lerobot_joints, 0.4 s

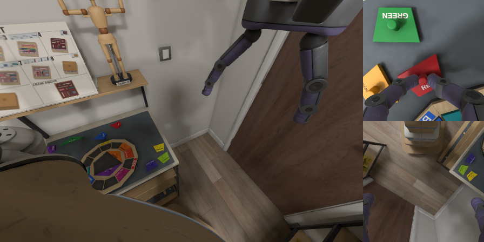R joints 150 -17 -137 55 77 99 -149, 283 24 530, 0 0 -100, 0 100 0, 126, tips 0 -74 146, 0 74 147. L joints 67 117 -134 108 -28 -13 -66, -38 601 34, -9 10 -99, 76 65 0, 8, tips 0 12 146, 0 -13 147. Torso joints 601. Base. Camera 84 43 651, 61 33 -72, 48 -88 0
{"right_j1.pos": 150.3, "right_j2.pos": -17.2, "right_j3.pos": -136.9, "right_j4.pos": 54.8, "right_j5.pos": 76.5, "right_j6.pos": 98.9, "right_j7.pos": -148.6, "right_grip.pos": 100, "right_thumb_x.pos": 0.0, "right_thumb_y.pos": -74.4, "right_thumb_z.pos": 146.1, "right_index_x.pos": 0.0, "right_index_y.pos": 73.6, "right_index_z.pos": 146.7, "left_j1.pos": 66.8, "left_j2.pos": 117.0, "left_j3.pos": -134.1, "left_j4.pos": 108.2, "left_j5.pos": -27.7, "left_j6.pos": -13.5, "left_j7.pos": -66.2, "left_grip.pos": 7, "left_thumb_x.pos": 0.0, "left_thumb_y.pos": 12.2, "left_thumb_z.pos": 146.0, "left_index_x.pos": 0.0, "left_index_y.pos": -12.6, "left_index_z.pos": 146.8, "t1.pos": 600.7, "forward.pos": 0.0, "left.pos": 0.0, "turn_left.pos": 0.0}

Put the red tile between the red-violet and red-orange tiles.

{"right_j1.pos": 150.3, "right_j2.pos": -17.4, "right_j3.pos": -137.5, "right_j4.pos": 54.8, "right_j5.pos": 77.3, "right_j6.pos": 98.5, "right_j7.pos": -148.2, "right_grip.pos": 100, "right_thumb_x.pos": 0.0, "right_thumb_y.pos": -74.4, "right_thumb_z.pos": 146.1, "right_index_x.pos": 0.0, "right_index_y.pos": 73.6, "right_index_z.pos": 146.8, "left_j1.pos": 63.9, "left_j2.pos": 121.7, "left_j3.pos": -119.6, "left_j4.pos": 116.0, "left_j5.pos": -41.8, "left_j6.pos": -13.6, "left_j7.pos": -51.5, "left_grip.pos": 0, "left_thumb_x.pos": 0.0, "left_thumb_y.pos": 1.7, "left_thumb_z.pos": 141.1, "left_index_x.pos": 0.0, "left_index_y.pos": 4.7, "left_index_z.pos": 139.5, "t1.pos": 602.3, "forward.pos": 0.0, "left.pos": 0.0, "turn_left.pos": 0.0}
